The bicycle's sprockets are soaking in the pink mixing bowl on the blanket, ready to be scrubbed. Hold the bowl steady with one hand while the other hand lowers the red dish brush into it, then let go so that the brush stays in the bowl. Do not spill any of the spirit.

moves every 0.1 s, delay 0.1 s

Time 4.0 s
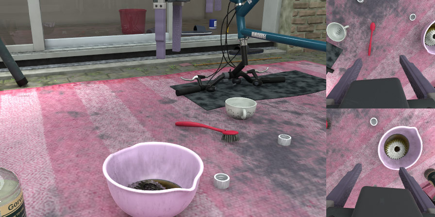C520 R503533431500600500461500408080e448472424 L534514488500600500461500408080e556460539

hold
R500503500 L500503500
R500509500e500509500 L500509500e500509500
R500518500e500518500 L500518500e500518500
R500526500e500525500 L500526500e500525500
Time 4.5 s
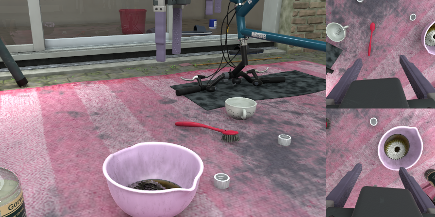C520 R503536431500600500461500408080e448475424 L534518488500600500461500408080e556463539

R500529500e500526501 L500529500e499526501
R500527500e500525501 L500527500e499525501
R500524500e500523500 L500524500e500524501
R500521500e500522500 L500521500e500522500
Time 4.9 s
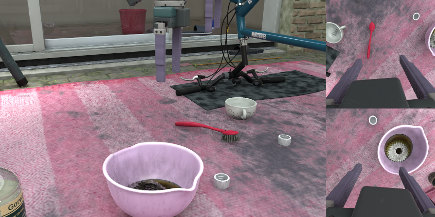C520 R503547431500600500461500408080e448485424 L534529488500600500461500408080e556473539

R500517500e500521499 L500518500e501520500
R500510500e500515498 L500510500e501514499
hold
hold
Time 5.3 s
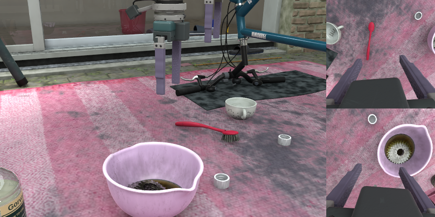C520 R503552432500600500461500408080e448491423 L534533488500600500461500408080e556479539

hold
hold
hold
R502505506501501499460 L505502503498502499460
R504510514502501498460 L512503506497504497500
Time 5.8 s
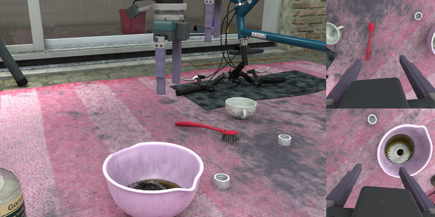C520 R503552431500600500461500408080e448492424 L534533488500600500461500408080e556479539

R508519527503503497460 L523505512494508495500
R512526538504504496500 L531506516491512493500
R515531546505505494460 L534508520489514492500
R515532548506505494467 L530508521488515491500
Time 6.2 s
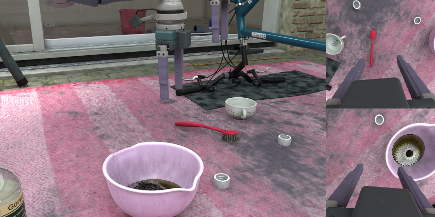C520 R507560442505600504458506410065e450500431 L544535492507599489450494414059e560478553

R514532548506505494500 L521508520488515491500
R513532547505505494500 L510508518488515491500
R513531547505505494500 L503508518488514491500
R513529549506505494500 L500508518488515491500
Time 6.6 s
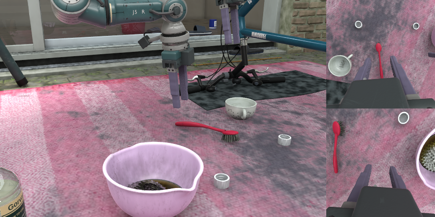C520 R513573461513599511452516414037e451508444 L552538500514595471432488428040e558479573

R514527551506505494500 L499507519488515491500
R514525552506505494500 L499507519488515491500
R514525552505505494500 L499507519488515491500
R513524551505505494500 L499506518488514491500
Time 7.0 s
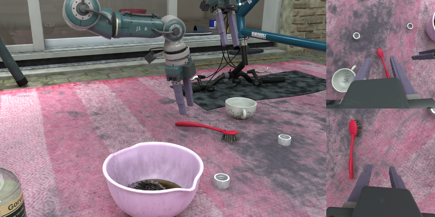C520 R519583481522596517448526419037e454513458 L551541507517586452417486445040e551477591

R512524551505505494500 L499505516490512492500
R512523548505504494500 L499504513492510494500
R511519541505504495500 L499503507495507496500
R509514530503503496500 L500501503497503498500
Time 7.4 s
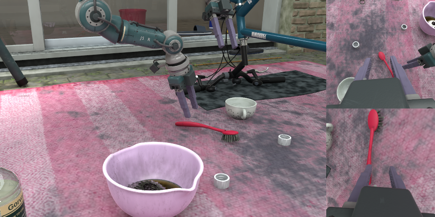C520 R524593501530593522446536424037e459515471 L551543513517577439409489461040e544474601

R505507516502502498500
hold
hold
hold
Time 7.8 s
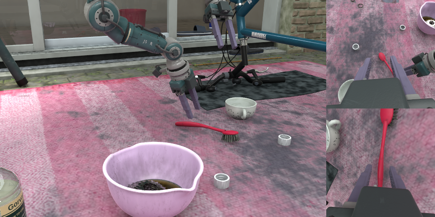C520 R526596507533591523445539426037e461514475 L551543514517576437408489462040e544474601

hold
R502505502500500500497
R504511503
R507520505500499500500
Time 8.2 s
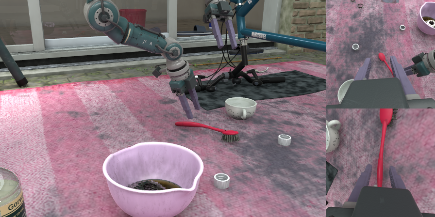C520 R526597508533591523445539426037e462515475 L551543514517576437408489462040e544474601

R510525506
R511527506
R509523506
R506517504
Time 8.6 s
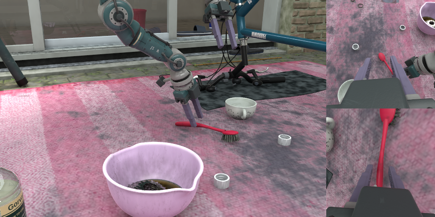C520 R530606510534591524446539426034e475514479 L551543514517576437408489462040e544474601

R502510503
hold
R499502500
hold
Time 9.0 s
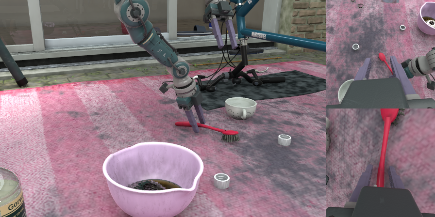C520 R531610511533591524446539426034e480512480 L551543514517576437408489462040e544474601

R500500500500500500467
hold
hold
hold
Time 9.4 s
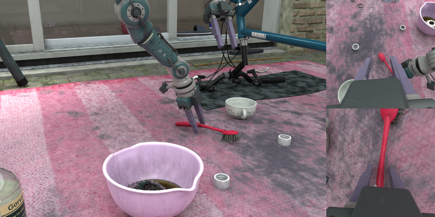C520 R531610511533591524446539426025e480512480 L551543514517576437408489462040e544474601

hold
hold
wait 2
R499498499
R497493497
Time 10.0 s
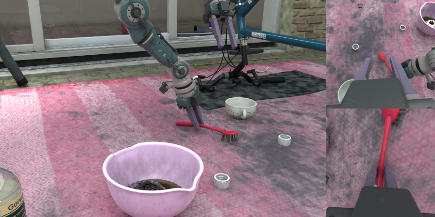C520 R531610511533591524446539426016e479512480 L551543514517576437408489462040e544474601

R495484494500501500500
R492474490500502500500
R493468483502505501500
R497468475505510502500
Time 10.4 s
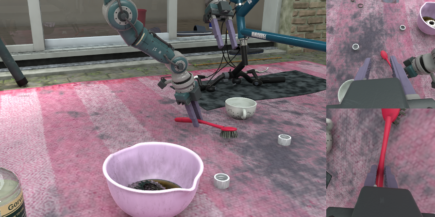C520 R529602508533591523444539427016e466515476 L551543514517576437408489462040e544474601

R503471468507515503500e479501479 L499501498499501500500
R507474464507518504500e486500480 L497503494498502499500
R508475463508519504500 L491506489497504497500
R508475463508519504500 L485510483495506496500
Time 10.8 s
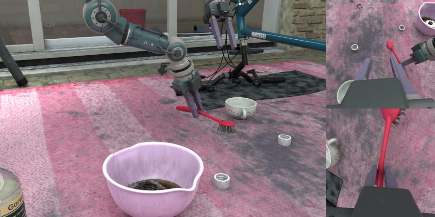C520 R530590494534591525427542447016e459515468 L549544512516574435407490465040e544476600

R507476463508519505500 L481513479494508495500
R507476463508519505500 L479514476493509495500
R508475463508519504500 L478514475493509495500
R508475463508519504500 L479514475492509495500e494524485
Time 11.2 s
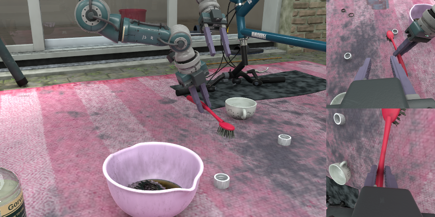C520 R532580479535590526413542473016e457514463 L541550503513567427403493477040e542485596

R508476464508518504500 L479515476493509494500
R507478466507517504500 L479514478493509495500
R506482473505514503500 L482511481494507496500
R504488482504510503500 L488508487496505497500
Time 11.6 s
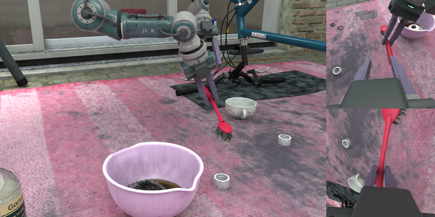C520 R535572467537589527408539496016e458514459 L534555495508560420401498488040e538494590

R502494492 L493504494498503498500
R501498497
hold
L501500500
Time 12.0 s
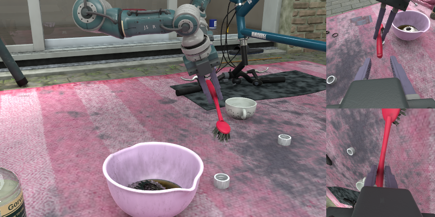C520 R535569463536589527407537502016e459514458 L531556492507557418400500491040e537496589

hold
L500501499500500500496
L501503496
R500500500500501500500 L503506492
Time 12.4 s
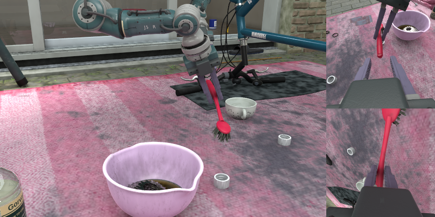C520 R535569463536589527407537502016e459514458 L531557492507557418400500491040e537496589

L504511484499501500500
L505516479499502500500
L505517477499502500500
L504514480
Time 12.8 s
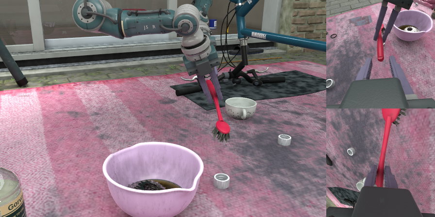C520 R535570463537589527407537503016e459514458 L533561486505556418400500493036e537501581

L502510486
R500500501 L501506492
hold
hold
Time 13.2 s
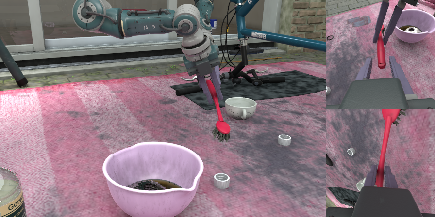C520 R535570463537589527407537503016e459514458 L534565480505556417400500494036e537503577

hold
L500500500500500500464
hold
hold
hold
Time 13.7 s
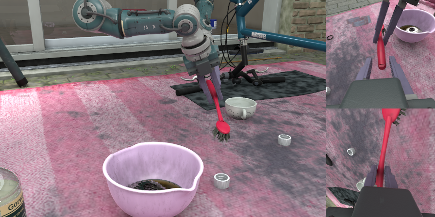C520 R535570463537589527407537503016e459514458 L534565480505556417400500494035e537503577

hold
hold
hold
hold
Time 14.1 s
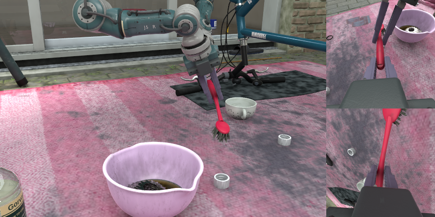C520 R535570463537589527407537503016e459514458 L533565480505556417400499494016e537503577

hold
hold
R499500500500499500520
hold
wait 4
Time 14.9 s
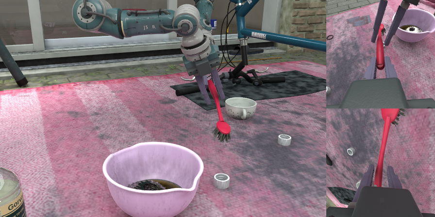C520 R535570463537589527407537503035e459514458 L534565480505556418400500494016e537503577

R500497499
R498493498
R493486494
R487479489499500501500
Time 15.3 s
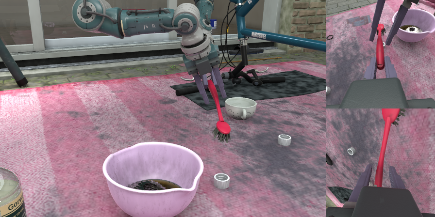C520 R535568463537589527407538503036e457513457 L534565480505556418400500494016e537503577

R478481481498499503500
R470490472496498505500
R462502464495496508500 L497500498500501500500
R458510459493496510500 L493499495500502500500
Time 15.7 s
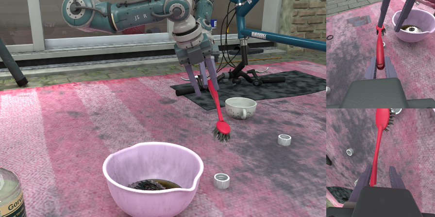C520 R525562455532592524406533500036e451511451 L534565480505556418400500494016e537503577

R456514457493496511500 L486498488500504500500
R455515456492495511500 L477498481501506500500
R455514456492495510500 L470498475502508500500
R455513456492495510500 L467497473502509500500
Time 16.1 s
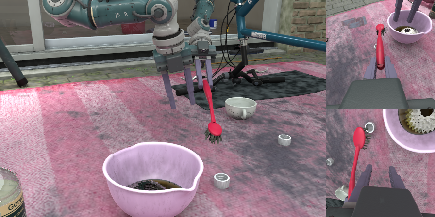C520 R508567438517597517402519491036e443505444 L527565475500557418400500500016e539504570

R455513456492496511500 L465497473502509500500
R456514456492496511500 L465497474502509500500e505499464
R455514456492496511500 L468497475502509500500
R456513456492495511500 L474498479501508500500
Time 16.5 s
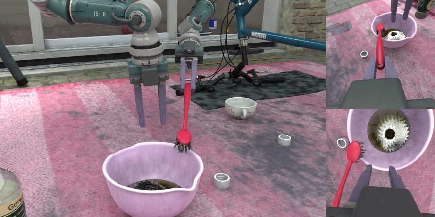C520 R490573421503600508401504484036e438499439 L513563465490560420401500512016e540503556

R460511460493496510500 L482498486501506500500
R466510467494497508500 L491499493
R477507478496498505500
R488504489497498503500
